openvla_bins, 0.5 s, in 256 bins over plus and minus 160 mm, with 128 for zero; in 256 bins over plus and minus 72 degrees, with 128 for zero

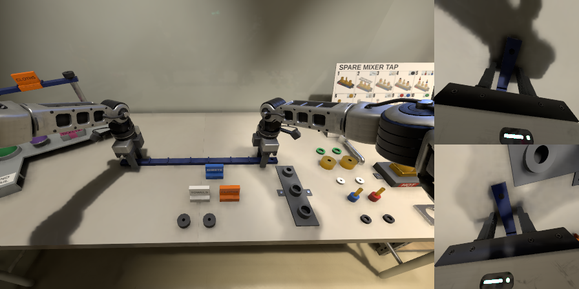R 165 55 643, 0 75 67, 2 67 -75, 44. L -295 60 637, 0 74 67, -2 -67 74, 44. Base. Head 0 42. Camera 486, 0 -74 -67

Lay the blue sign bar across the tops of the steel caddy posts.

128 125 125 128 128 128 0 128 125 125 128 128 128 0 128 128 128 128 128
